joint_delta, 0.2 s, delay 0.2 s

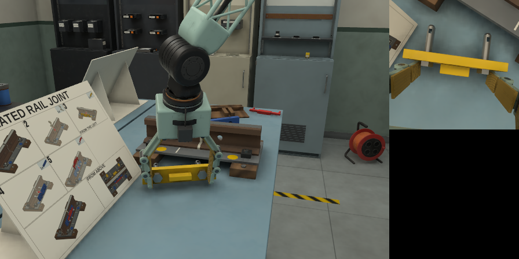R joints -21 56 89 -26 37 108, 879 223 29, 11 -24 -96, -91 -41 0, 146. Torso joints 156. Camera 630 1008 470, 24 -91 -34, -97 -26 0

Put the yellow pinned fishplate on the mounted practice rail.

R497480499503520495486
